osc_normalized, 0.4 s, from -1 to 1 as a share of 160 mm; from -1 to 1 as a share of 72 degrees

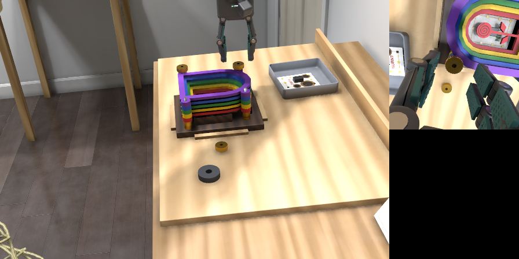R 800 -157 146, 0 0 -100, -88 48 0, 50. Camera 277 -1131 640, 32 78 -54, 90 -42 -8

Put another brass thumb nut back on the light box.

[0.116, 0.256, 0.021, 0.002, 0.005, 0.589, 0.11]
